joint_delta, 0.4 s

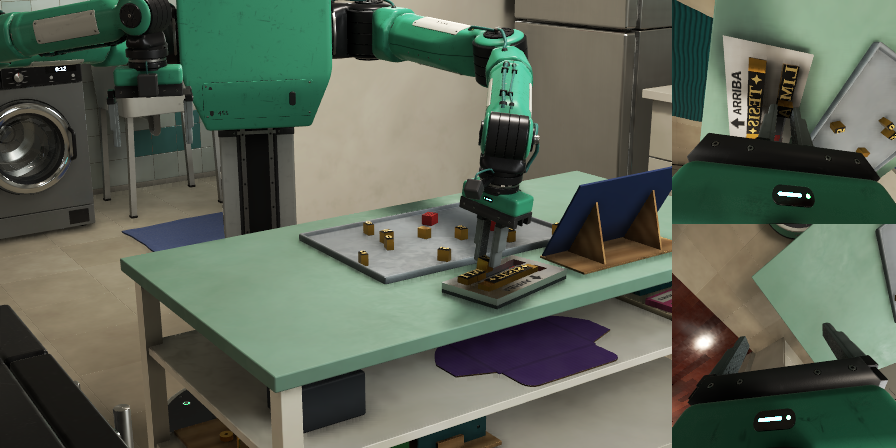R joints 96 43 -83 103 -84 99 -119, 574 -199 1100, 0 0 -100, 0 100 0, 110. L joints 87 32 -101 50 103 -84 143, 750 341 911, -12 -9 -99, -79 -60 15, 20. Torso joints 656. Base. Camera 2295 -88 1450, -95 11 -29, 12 99 -2

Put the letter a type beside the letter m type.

R500500500499500500500500 L495500501497498504496480 B500500500
